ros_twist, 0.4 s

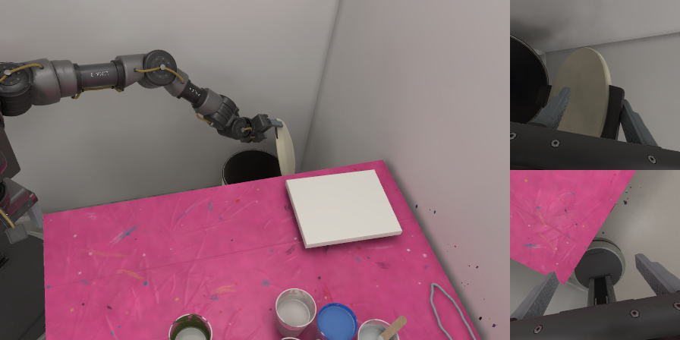R 448 -73 1048, 0 0 -100, 0 -100 0, 110. L 516 856 576, 33 77 -54, 54 32 78, 67. Camera 993 -306 1858, -26 58 -77, 86 50 8

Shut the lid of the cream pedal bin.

right_twist: {linear: {x: 0.000, y: 0.000, z: 0.000}, angular: {x: 0.00, y: 0.00, z: 0.00}}
right_gripper: {position: 0.110}
left_twist: {linear: {x: -0.137, y: -0.086, z: -0.038}, angular: {x: -0.05, y: 0.10, z: 0.05}}
left_gripper: {position: 0.044}
